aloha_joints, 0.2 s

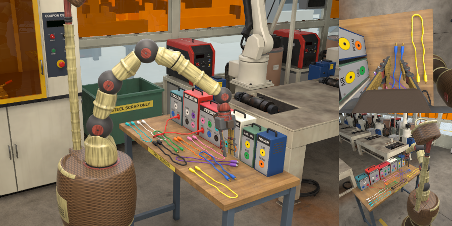R joints 31 15 23 88 -10 47 69, 551 -353 123, 4 -18 -98, -100 5 -5, 27. Torso joints 170. Base. Camera -619 -1742 958, 49 81 -34, 86 -51 1
[0.538, 0.262, 0.404, 1.531, -0.182, 0.823, 1.200, 0.21, 0.170, 0.000, 0.000, 0.000]

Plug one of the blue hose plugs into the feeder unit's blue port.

[0.555, 0.274, 0.403, 1.515, -0.201, 0.829, 1.255, 0.21, 0.170, 0.000, 0.000, 0.000]
